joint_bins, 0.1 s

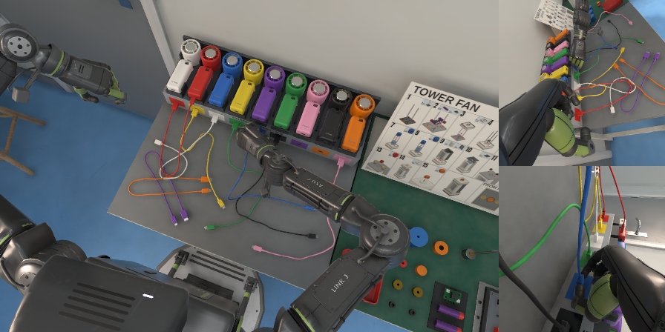R joints 91 32 -114 102 20 -23 14, 566 -12 34, 77 3 -63, -3 100 0, 5, tips 18 32 107, 18 59 109, 7 45 63, -10 43 55, -22 42 50. L joints 123 72 -108 91 130 -81 -54, 430 339 222, 0 0 -100, -27 96 -1, 25, tips 16 -19 107, 16 -75 108, 7 -44 74, -10 -40 66, -21 -39 59. Torso joints 331. Base. Camera 167 -133 951, 30 10 -95, 35 -94 1

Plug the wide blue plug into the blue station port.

126 129 130 128 127 129 129 0 128 128 128 128 128 128 128 128 128 128 128 128 128 128 128 128 128 128 128 128 128 128 68 128 128 128 128 128 128 128 128 128 128 128 128 128 128 128 128 128 128 128
